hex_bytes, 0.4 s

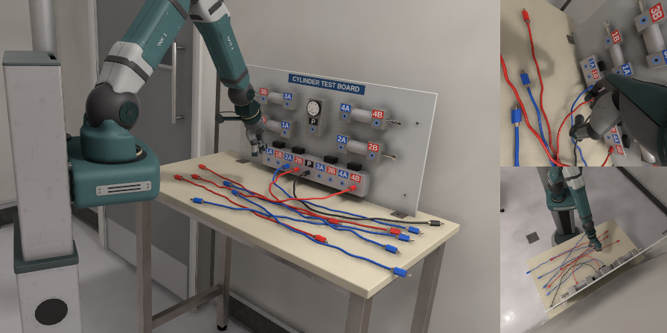R 54 425 1420, 23 96 -15, 30 8 95, 21, tips 17 22 106, 17 71 107, 6 43 75. Base. Camera 1396, 2 31 95, 100 -5 0

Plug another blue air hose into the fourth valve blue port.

A6783E7C9737A5AAA5C80800800800800800800800800800800800800
